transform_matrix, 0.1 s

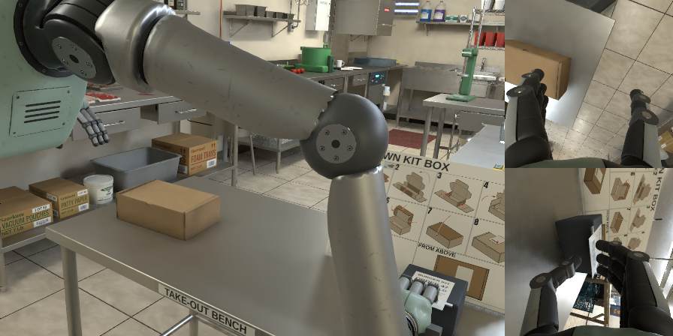R 416 -646 74, 96 -5 -27, 27 -3 96, 22, tips 0 -21 145, 23 19 146, 0 19 147, -23 19 146. L 474 310 217, 4 -21 -98, -17 96 -21, 126, tips 0 76 145, 23 -74 147, 0 -74 147, -23 -74 147. Base. Camera -371 -724 546, 83 46 -30, 50 -87 5
right matrix: 0.053 0.268 0.962 0.416 0.998 -0.029 -0.047 -0.646 0.015 0.963 -0.269 0.074; gripper: 0.022; thumb: 0.000 -0.021 0.145; index: 0.023 0.019 0.146; middle: 0.000 0.019 0.147; ring: -0.023 0.019 0.146
left matrix: -0.985 -0.166 0.038 0.474 -0.171 0.964 -0.205 0.310 -0.002 -0.209 -0.978 0.217; gripper: 0.126; thumb: 0.000 0.076 0.145; index: 0.023 -0.074 0.147; middle: 0.000 -0.074 0.147; ring: -0.023 -0.074 0.147
base: 0.000 0.000 0.000

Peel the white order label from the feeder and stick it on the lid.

right matrix: 0.051 0.254 0.966 0.428 0.999 -0.027 -0.046 -0.648 0.015 0.967 -0.255 0.074; thumb: 0.000 -0.021 0.144; middle: 0.000 0.019 0.146
left matrix: -0.985 -0.166 0.038 0.474 -0.170 0.964 -0.206 0.310 -0.002 -0.209 -0.978 0.216; thumb: 0.000 0.075 0.146
